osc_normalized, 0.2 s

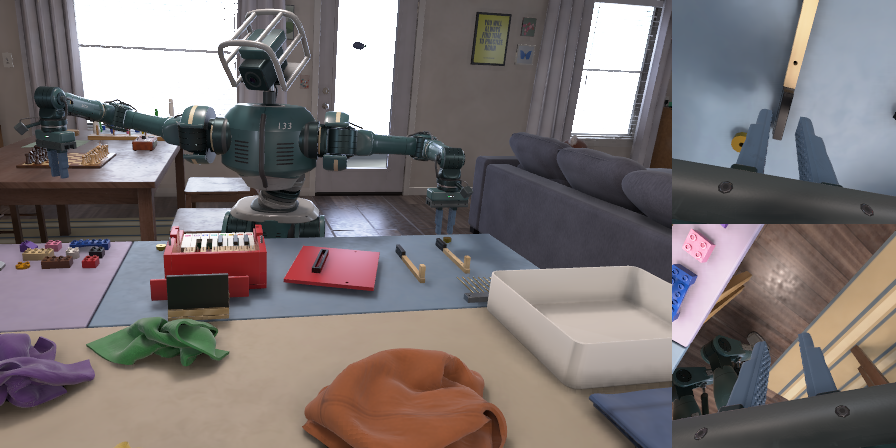R 217 -569 176, -1 0 -100, -43 -90 0, 28. L 198 541 61, 1 1 -100, 21 -98 -1, 24. Base. Camera 1622 260 507, -95 -2 -30, -4 100 4

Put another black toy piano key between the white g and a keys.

[0.000, 0.000, 0.000, 0.000, 0.000, 0.000, 0.49, 0.000, 0.002, 0.000, -0.004, 0.000, 0.000, 0.56, 0.000, 0.000, 0.000]
